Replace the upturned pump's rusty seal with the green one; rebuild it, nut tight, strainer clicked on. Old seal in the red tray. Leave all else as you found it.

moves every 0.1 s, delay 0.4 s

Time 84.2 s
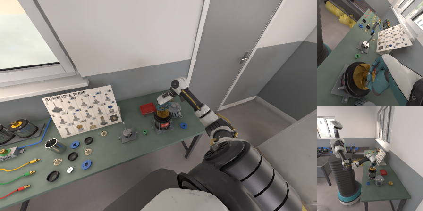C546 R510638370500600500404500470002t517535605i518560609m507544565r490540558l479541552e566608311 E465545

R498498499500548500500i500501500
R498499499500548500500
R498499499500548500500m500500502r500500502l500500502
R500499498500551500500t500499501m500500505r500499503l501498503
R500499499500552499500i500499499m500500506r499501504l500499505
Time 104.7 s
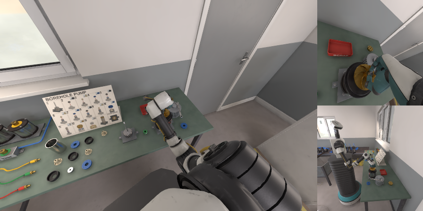C546 R512638370500600500519500598003t518534607i518559608m507543574r490540566l479539560e540632286 E465545

R495497497499449501500t503516492i504483490m500500497r500500497l501500498
R495496495499450502500t503514493i503484491m500500497r500500497l501501498
R495496495500450501500m500500497r500500497l501501498
R496497495500450501500t504512493i503485491l500500498
R497497494500448501500t502506497i501493496m500500499r500500499l500499500
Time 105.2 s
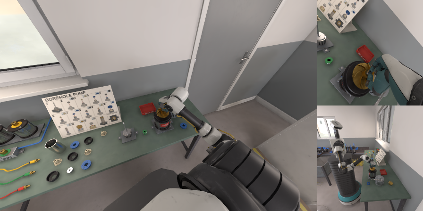C546 R511639371502600500434501575000t517537604i519557606m507543571r490540563l479539557e576614295 E465545

R497497494500445501500t501500500i499500500m500500502r500500502l500499501
R498497494500470501500t501497500i500502500m500500502r500500502
R500498495500511501500t501496499i499504499l500500501
R502498496500542500500t501497500
R502498496500550501500
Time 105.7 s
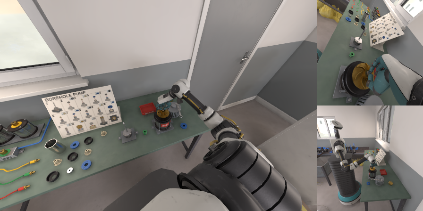C546 R510638371501600500400501499000t515538605i519557607m507543567r491540559l479540554e573607307 E465545

R500498498500550501500t501499500i500501500
R499499499500549501500t501500499
R498499499500549500500
R499499499500550500500
R499499499500552500500
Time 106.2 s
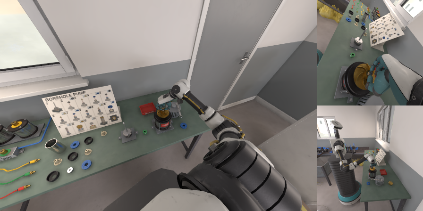C546 R511638371501600500402501517005t515532605i518562607m507543569r491540561l479539556e578605305 E465545

R500499499500553500500t500499501i500501500m500500502r500500501l500500501
R499499498500552499500t501498502m500500503r500500502l500500502
R499499497500553499500t501503502i500496501m499500505r499500505l500500504
R498499497499555499500i500496501
R498499497499553499500i501496501
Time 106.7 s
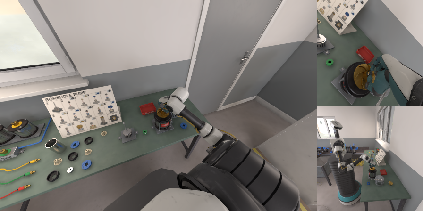C546 R511638370499600500458500591006t516532604i518562607m507543569r491540561l479539556e564624290 E465545

R498499498499534498500t500499500i500499500
Rt501506497i501492496m500501499r500501498l501500499
Rt502513492i502486491m501500497r500500497l501500497
Rt502514492i503485491
Rt501509495i502491495m500500497r500500497l501500497
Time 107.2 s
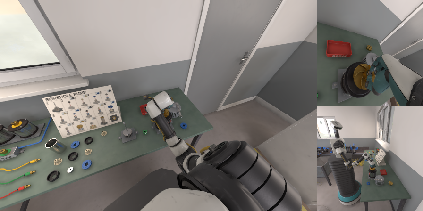C546 R511638370499600501545500589003t517534607i518561609m506543574r490540566l478539560e529632286 E465545

R499498499500486500500t501506497i501493497m500500497r500500497
R499498500500463500500m500500497l501500498
R500498500500448500500m500500497r500500497l500500498
R500498500500446500500t501507497m500500497l500500498
R499498500500448501500t501510495i502490495m500500497r500501497l500500498
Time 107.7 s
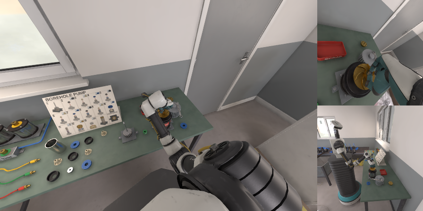C546 R511638370500600500549500587000t517536605i519558607m507543571r490540563l479539557e527632286 E465545

R498498499500448501500t501512494i502489494m500500497l500501498
R498498499500449501500t502514493i503487493m500501498r500501498
R498498499500449501500t502515492i503485491m500501498r500501499l500501499
R498498499499450501500t502517491i503484490m500501499r500501499l500501499
R498498499499451501500m500501499r500501499
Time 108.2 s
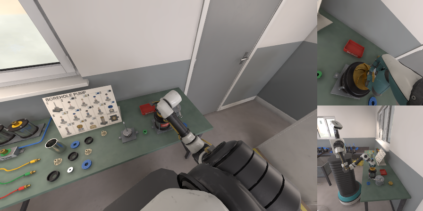C546 R511638371501600500474500596001t518535605i518558607m507543566r490540559l479540553e559627290 E465545

R498498500500451501500t503516491r500501499l500501499
R497498500500450501500t503510494i501489494
R497498499500447501500t502502499i500497499l500499500
R497498498500454501500t500498500i499501500m500499500r500499501l500499501
R499498499500491500500t500497500i499504500
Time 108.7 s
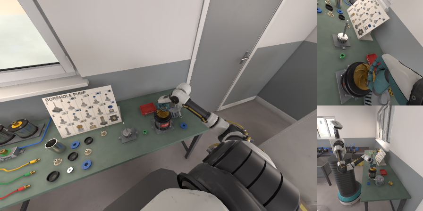C546 R510638370501600500409501540000t516537605i520558607m507545563r490541557l478541551e581606301 E465545

R500499499500530499500t500496500i500505500
R502498498501550499500i500504500
R502498497501552500500m500500502r500500501l501500501
R500498498501550501500t501499500i499501500m500499506r500499504
R498499499500550501500m500499508l501499505
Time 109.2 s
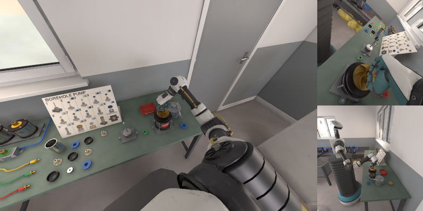C546 R510638370500600499402500481004t516533606i519560607m507544563r490541557l478541552e571607308 E465545

R498499499500549500500i499501500m500500506r500499503
R499499499500551500500m500500504r500500502l500499504
R499498499501552500500t500499501m500500503r500500502l500499503
R499498499501552499500t501499501m500500503r500500502l500500502
R499499498500552499500t501500501i500499501r500500504l500500502
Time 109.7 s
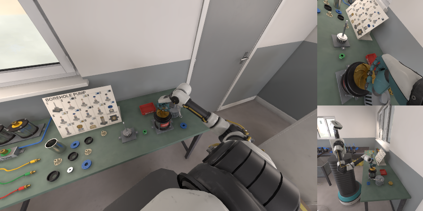C546 R510638371500600500418500557008t517530606i519564607m507543568r490540560l479540554e581608299 E465545

R499500497499554499500t500505500i500495500
R499500497499556499500t500505500i500495500
R498499497499531498500i500495500
R498499499500491498500t500502500i500495500
R501499500500460499500i500500499
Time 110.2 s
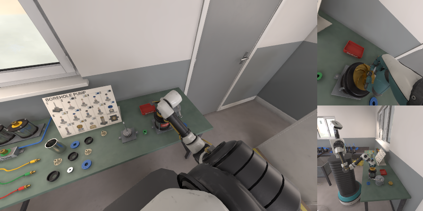C546 R511638370499600501502499600009t518530607i518564608m507543574r491540565l478539559e543632287 E465545

R502498500500449500500t501501498i501496497
R500498499500448500500t501509494i502490494m500500498r500500498l501500498
R498498499500447500500t501514492i503485492r500500497
R497498499500447500500t500507497i501494497m500500499r500500499l500500499
R497497498500447501500t500498502i500502501m500500502r500500502l499500501
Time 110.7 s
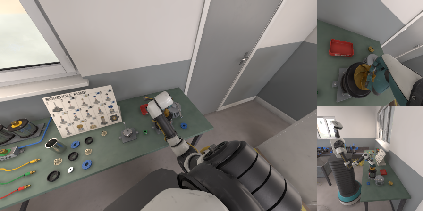C546 R512638370500600500515500599003t517534607i518559608m507543574r491540566l478539560e541632286 E465545

R498497498500473501500t500496502i499504501m500500502r500500502
R499498498499512501500t500494502i499505500l500500501
R498499497499540501500t500496500
R498498498500550501500
R499498499501552500500i500501500
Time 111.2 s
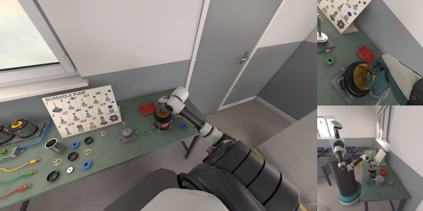C546 R511638370501600501432500573001t518535606i518559607m507543573r491540565l478539558e578613295 E465545

R499499499500553499500t500501499i500499500
R499499498499553499500t500505500i501496501
R499499498499551499500
R499499498500539498500i501495500
R498499498500520498500t500502500i500494500
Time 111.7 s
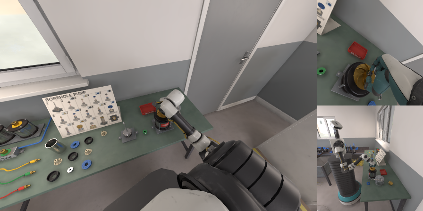C546 R511638370499600500480499598009t518530607i518564607m507543574r491540566l478539559e557628289 E465545

R499499499500506499500i500500499
Rt500501498i500495497
Rt501509494i502489493m500500497r500500498l501500498
Rt502516490i504483489r500500497
Ri504483489m500500497l501501497
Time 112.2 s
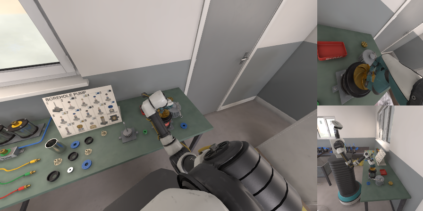C546 R511638370500600500549500587002t518534607i518559609m507543574r491540566l478539559e528632286 E465545

R499497499500485500500t502514493i503485492m500500497r500500497
R500497499500463500500t502512494i503487494m500500497r500500497l500500498
R500498500500448500500t501510495i502488494m500500497l500500498
R500498500501445500500i502489494m500500497r499500497l500500498
R499498500500447501500t501509495i502490494m500500497l500501498
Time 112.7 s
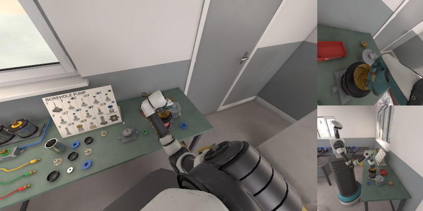C546 R511638370500600500550500587000t517536605i519557607m507543571r491540563l479540557e527632286 E465545

R499498499500448501500t501508496i502490495m500500497r500501497l500501498
R498498499500448501500m500500497r500501498l500501498
R498498499500449501500i502491495m500501498l500501498
R498498499499451501500r500501499
R498498500499451501500m500501499
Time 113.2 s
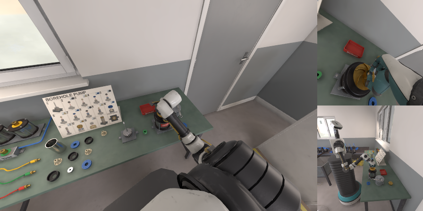C546 R511638371501600500474500596000t518535606i518557608m507543566r490540559l479540554e559627290 E465545

R498498500500451501500
R498498500500449501500r499501499
R498498499500447501500
R497497499500449501500
R498497499501467500500
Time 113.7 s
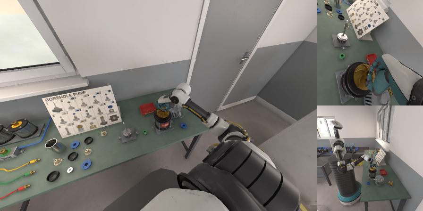C546 R510638371501600500405501533001t517535605i519558608m507545563r490541557l478542551e579606304 E465545

R498498499501487500500
R500498498
hold
hold
R499498499t501506497i501493496r500501499
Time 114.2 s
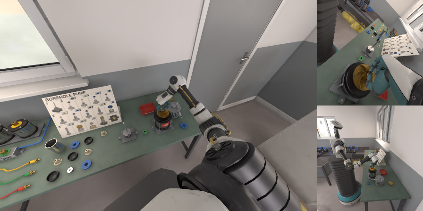C546 R510638370500600500408500460001t518535606i519557608m507545563r490542556l478542551e562608313 E465545

R499496499t501505498i501494497
R499493499
R500490499t501504498i501495497r500501500
R500490499
R500493499
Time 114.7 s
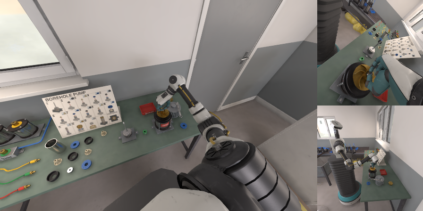C546 R510638370500600500408500460001t518535606i519557608m507545563r490542556l478542551e562608313 E465545

R500496499t500504499i500495498
hold
hold
hold
Ri501496498
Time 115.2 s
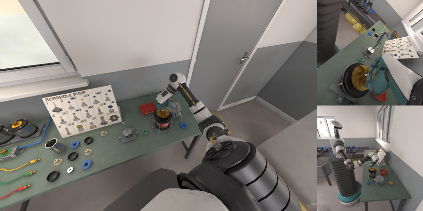C546 R510635371500600500408500461002t518534606i519557608m507545563r490543556l478542551e563607314 E465545

hold
R500498498
hold
hold
R500497499
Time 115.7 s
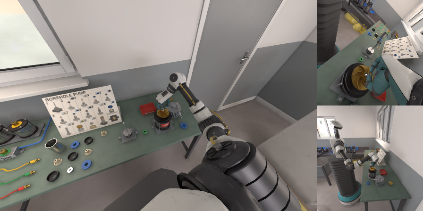C546 R510634371500600500408500461002t518534607i519557608m507545563r490543556l478542551e563607314 E465545

R500491500499502501500
R501484502499505502500
R504483509499510504500
R509488516498514505500
R519501527498517504500
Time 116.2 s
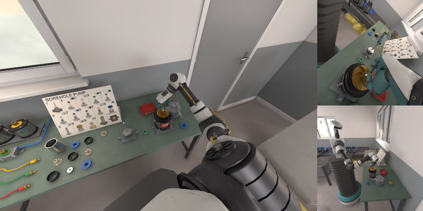C546 R510634371500600500408500461002t518534607i519557608m507545563r490543556l478542551e563607314 E465545

R527513534499517501500
R534524535501516498500
R538529530501516496500
R543532523501516497500
R546531517502517498500
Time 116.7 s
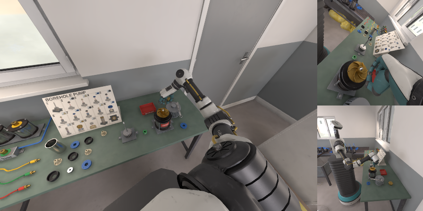C546 R515631379493600498402493481002t518534607i519557608m507545563r490543556l478542551e569601316 E465545

R549529512503517499500
R551527509502517499500
R551528506501516499500
R549530503500515499500
R544536500499516499500
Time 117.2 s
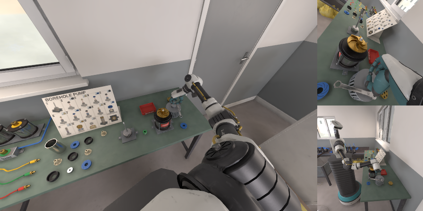C546 R539647393497600501401497513002t518534607i519557608m507545563r490543556l478542551e575598313 E465545

R537541500499516499500
R525543499499514498500
R514540499499511498500
R505532498500507498500
R500523498
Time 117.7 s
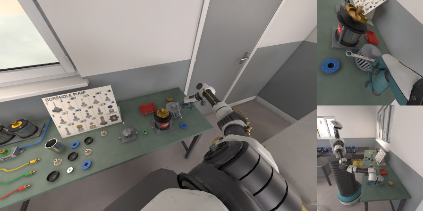C546 R561663395498600501407498537002t518534607i519557608m507545563r490543556l478542551e581597310 E465545

R498513498
R498507498
hold
R499499498t500503498i500497499
Rt500501500i500499500
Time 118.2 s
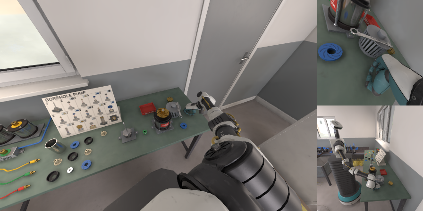C546 R567681395500600500413500550002t518534607i519557608m507545563r490543556l478542551e572602313 E465545

Rt500499500i500501500
Rt500497500i500504500
Rt500494501i499506500
Rt500493501i499509501m500499505r500498503l501498502
Rt499493501i498508501m500498507l500499503
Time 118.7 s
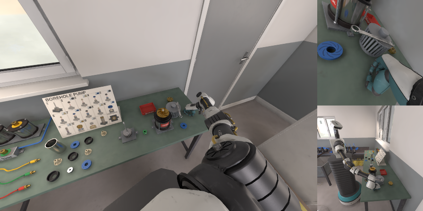C546 R567682395500600500413500550003t518533606i519557608m507545563r490543556l478542551e569602315 E465545

Ri499506501m500498507r500498507l501498506
Rt499496500i499504501m499500506r500500505
Rt500501500i500500501m499501505r500499506l501499505
Rt500504499i500496499m500501501r500500502l500500501
Rt501506499i501495499m500500497r500500497l500500498
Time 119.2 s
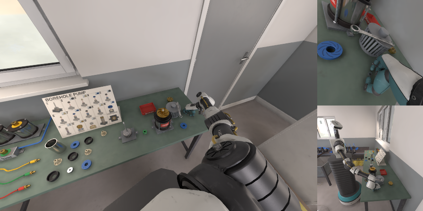C546 R567682395500600500413500550013t517526606i517566607m507543568r490541559l478540553e569602315 E465545

Rr500500497l501500497
Rt500503500i500497500m500500497r500500497l501501497
R499492497t500502500i500498500m500500497r500500497l501501498
R499484497i500499500m500500497l500500498
R500471498t500497501i499504501m500500503r500500502l500500502
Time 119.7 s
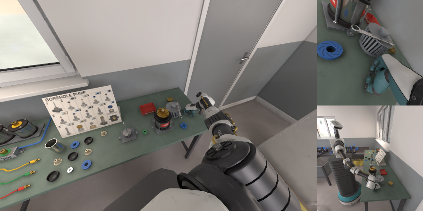C546 R567682395500600500413500550009t517529605i518563606m506543571r490541562l479539557e569602315 E465545

R500459498m500500506l500499503
R500455498m500500506r500500503
R499469497m500500502r500500502l500500502
Rm500501501r500500502l500500502
Rr500500502
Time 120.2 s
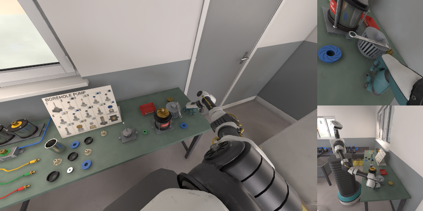C546 R567675395500600500413500550008t517530606i518563607m506543570r490540561l479540555e575601311 E465545

Rr500500502l500500502
R499496499m500500501
R498488498
R498480499
R499477499
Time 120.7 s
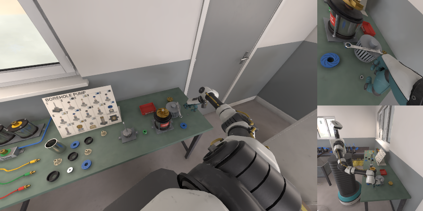C546 R567666395500600500413500550011t517529606i517566607m506544574r490540565l478539559e584596308 E465545

R499478499
R499485498
R499490499
hold
hold
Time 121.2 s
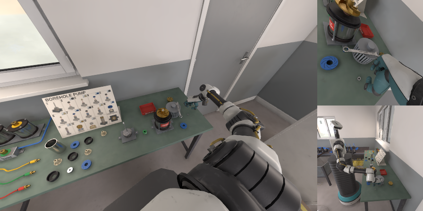C546 R567658395500600500413500550011t517529606i517566607m506543574r490540566l478539560e588591307 E465545

R499498498
hold
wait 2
Rt500498502i500502503m500500501
Rt501491511i498512513m499499513
Rt500477517i502527517m498515536
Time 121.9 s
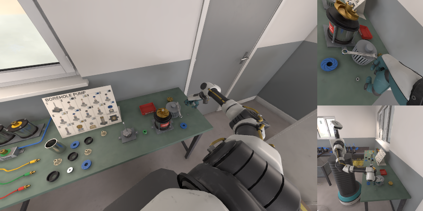C546 R566656395500600500413500550011t517529606i517566607m506543574r490540566l478539560e589590307 E465545

Rt499468514i503534512m499547547
Rt499471506i505525503m501560534
Ri506511499m502547513
Rt498493499i504503499m501520501
Rt498497499m500507499
Rt498503501i501498501m500499500
R494496497499500500500t499512501i500488501m500489500
